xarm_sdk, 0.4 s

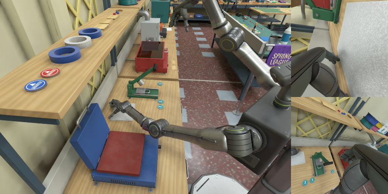R 711 11 678, 0 0 -100, 100 0 0, 114, tips 18 -13 147, 25 124 148, 5 125 149, -15 125 145, -33 123 122. L 981 433 15, 49 52 -70, -77 64 -6, 114, tips 16 13 147, 28 -125 148, 8 -125 149, -12 -48 79, -26 -47 71. Camera -15 853 969, 62 -49 -61, -62 -78 0
right.set_servo_cartesian([710.6, 11.3, 677.9, -179.8, 0.1, 90.0])
right.set_gripper_position(850)
right.move_thumb(17.7, -12.7, 147.0)
right.move_index(25.1, 124.1, 148.4)
right.move_middle(4.7, 124.6, 149.1)
right.move_ring(-14.9, 125.1, 144.7)
right.move_little(-33.4, 122.9, 122.4)
left.set_servo_cartesian([981.5, 433.3, 15.0, -175.2, 45.3, -126.1])
left.set_gripper_position(850)
left.move_thumb(16.4, 12.9, 146.8)
left.move_index(27.7, -124.8, 148.2)
left.move_middle(7.6, -124.6, 149.0)
left.move_ring(-11.6, -48.1, 78.7)
left.move_little(-25.5, -46.7, 71.1)

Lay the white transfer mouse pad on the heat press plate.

right.set_servo_cartesian([710.4, 11.4, 678.0, -179.8, 0.1, 90.0])
left.set_servo_cartesian([927.9, 405.5, 12.7, -176.7, 31.3, -127.1])
left.move_thumb(21.4, 11.9, 146.8)
left.move_index(29.3, -122.8, 148.1)
left.move_middle(7.5, -124.8, 149.0)
left.move_little(-25.4, -46.0, 70.7)
